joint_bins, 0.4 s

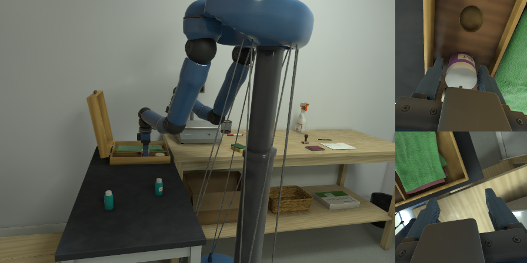R joints 11 16 100 10 -104 -39, 559 -268 152, 22 14 -97, 53 -85 0, 77. L joints -26 23 71 0 -94 68, 522 0 43, -1 0 -100, 67 -75 0, 57. Torso joints 819. Base. Camera -426 1112 553, 47 -85 -25, -86 -50 5

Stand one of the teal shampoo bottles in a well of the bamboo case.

128 128 128 128 128 128 210 128 128 135 128 121 128 154 128 128 128 128
